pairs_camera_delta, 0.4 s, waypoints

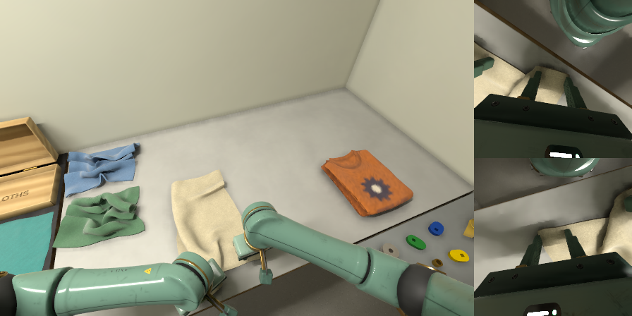R 47 261 626, -2 60 80, -94 26 -23, 46. L -75 328 563, 5 56 83, -76 56 -33, 46. Base. Head -6 49. Camera 1459, 0 -66 -75

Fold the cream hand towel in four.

R: position x=+0 y=+1 z=+1 rotation rx=-0.1 ry=+0.3 rz=+0.1 grip=+1 | L: position x=-16 y=+1 z=+1 rotation rx=-1.0 ry=+1.4 rz=+4.0 | base forward=+0 left=+0 turn_left=-0.1
